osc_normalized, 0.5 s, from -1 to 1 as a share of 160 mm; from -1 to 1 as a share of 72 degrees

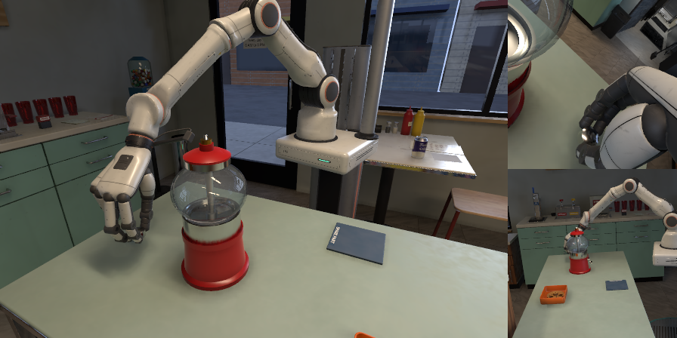R 783 -64 74, 1 0 -100, 91 42 0, 21, tips 21 44 176, 34 86 178, 9 87 178, -14 59 81, -31 59 73. Base. Camera 1019 505 450, -70 -61 -38, -65 76 -1

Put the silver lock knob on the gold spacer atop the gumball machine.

[-0.001, 0.004, 0.730, 0.000, 0.000, 0.000, 0.90, 0.000, 0.000, 0.000, 0.000, 0.000, 0.000, 0.000, 0.000, 0.000, -0.001, 0.009, -0.005, 0.000, 0.000, 0.000, 0.000, 0.000, 0.000]
